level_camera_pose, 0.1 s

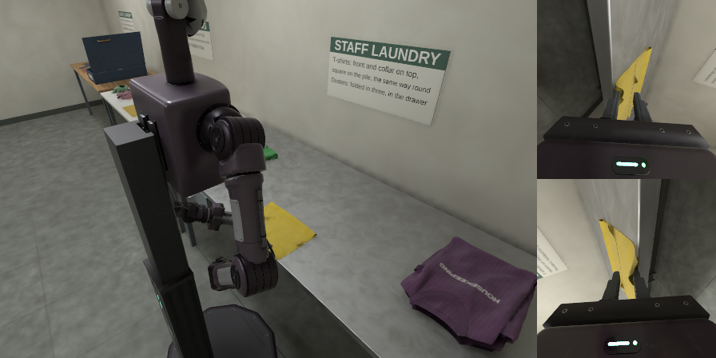R -35 863 849, 48 38 79, -32 91 -24, 23. L -170 863 1035, 89 39 24, 33 -91 24, 24. Base. Camera 1693, -2 54 84, 100 4 0
R491716462548538579468591476023 L457716509589539524533409524024 B500500500

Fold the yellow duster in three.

R491716462548538579468591476021 L458716509589539524533409524022
